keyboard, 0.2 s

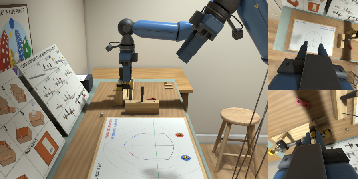R -33 349 1188, 0 100 0, -23 0 -97, 21. L 135 155 750, -59 81 2, 2 0 100, 40. Base. Camera 475, 0 32 95, 100 1 0

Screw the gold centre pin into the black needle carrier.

R> a1 f10 q1 x21
